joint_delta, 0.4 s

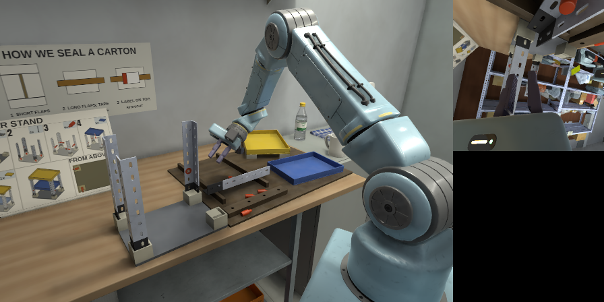R joints 28 48 -9 94 -98 -89 30, 557 -165 130, 19 76 -63, -91 -10 -39, 20. Torso joints 580. Base. Camera 90 480 480, 52 -77 -38, -83 -56 -1

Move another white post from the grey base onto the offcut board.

R508453511613609599465500 B500500500
